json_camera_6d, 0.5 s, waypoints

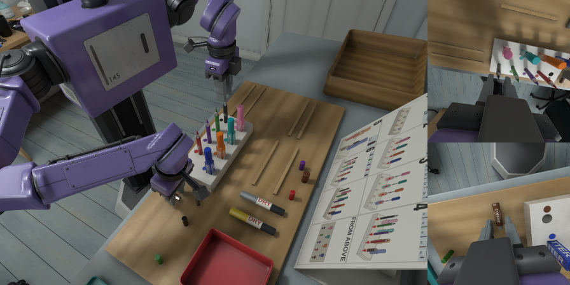R -101 131 665, -8 59 80, 51 -66 54, 28. L 30 -138 729, 8 66 74, -51 67 -54, 24. Base. Camera 610, -7 -66 -74
{"right": {"position": [-0.101, 0.131, 0.665], "rotation": [-0.855, -0.453, 0.253, 0.513, -0.665, 0.543], "gripper": 0.028}, "left": {"position": [0.030, -0.138, 0.729], "rotation": [0.855, 0.340, -0.390, -0.512, 0.666, -0.542], "gripper": 0.024}, "base": [0.000, 0.000, 0.000]}

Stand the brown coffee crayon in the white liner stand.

{"right": {"position": [-0.100, 0.135, 0.670], "rotation": [-0.851, -0.457, 0.258, 0.519, -0.661, 0.541], "gripper": 0.000}, "left": {"position": [0.030, -0.138, 0.729], "rotation": [0.855, 0.340, -0.391, -0.512, 0.666, -0.542], "gripper": 0.024}, "base": [0.000, 0.000, 0.000]}
